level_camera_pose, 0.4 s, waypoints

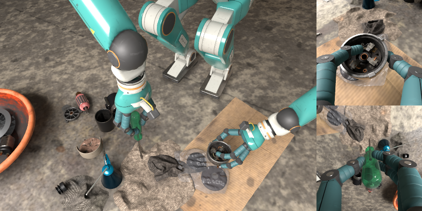R -72 509 351, -3 100 0, -75 -2 -66, 13, tips 0 -15 145, 12 12 145, -12 18 146. L 180 737 396, -83 55 -13, -7 12 99, 55, tips 0 36 147, 12 -18 144, -12 -53 147. Camera 846, -3 78 63, 100 4 0
R482627338497600500425498434013t500500500i500500500m500500500 L545684349417555487493512599055t500500500i500500500m500500500

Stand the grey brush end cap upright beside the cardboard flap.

R482627338497600500425498434001t500528486i500480490m500472487 L555688366417555507517512598040t500479495m500530498
